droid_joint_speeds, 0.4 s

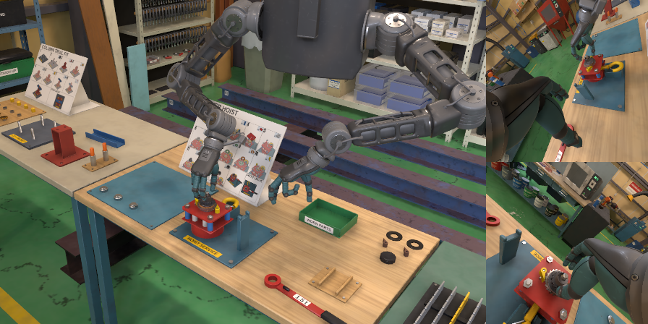R joints -6 46 -38 125 -3 -70 64, 384 -212 144, 0 -1 -100, 99 -14 0, 46, tips 15 17 125, 24 77 126, 7 78 126, -10 40 66. L joints 59 50 -90 116 58 -41 5, 417 72 211, 0 1 -100, -42 91 1, 86, tips 15 3 125, 24 -96 126, 6 -99 126, -10 -40 66. Torso joints 608. Base. Camera 1581 371 947, -83 -32 -46, -37 93 2

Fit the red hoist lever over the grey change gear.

[0.42, -0.46, -0.18, -0.11, 0.00, -0.38, -0.25, 0.38, 0.000, 0.000, 0.000, 0.000, 0.003, 0.000, 0.000, 0.000, 0.000, 0.000, 0.000, 0.000, -0.06, 0.06, 0.06, -0.37, 0.12, 0.17, -0.07, 0.43, 0.000, -0.025, -0.001, 0.000, 0.027, -0.001, 0.000, 0.034, 0.000, 0.000, 0.000, 0.000, 0.000, 0.000, 0.000, 0.000]
